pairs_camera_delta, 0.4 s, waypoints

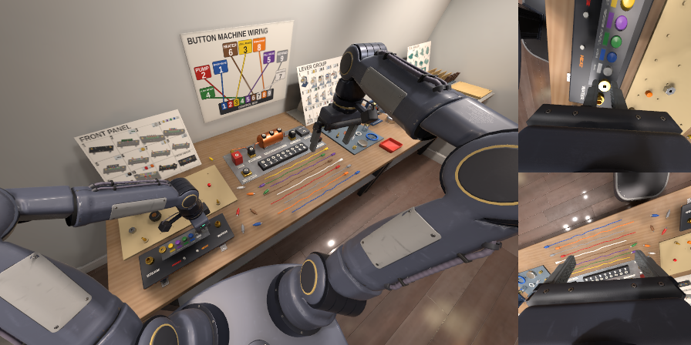R 222 -91 541, 0 66 75, -95 23 -20, 110. L -212 204 646, 0 66 75, -65 -57 50, 21. Base. Camera 704, 0 -66 -75

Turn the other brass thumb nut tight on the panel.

R: position x=+0 y=+0 z=+0 rotation rx=+0.1 ry=+0.0 rz=+0.0 | L: position x=+0 y=+0 z=+0 rotation rx=+0.1 ry=+32.7 rz=+38.1 grip=-21 | base forward=+0 left=+0 turn_left=+0.0
